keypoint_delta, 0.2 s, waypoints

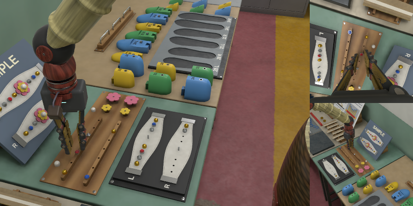R -202 595 599, 0 100 0, -100 0 -3, 21. Camera 651, 0 62 79, 100 0 0

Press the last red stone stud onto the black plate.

R501500501499501499499500499
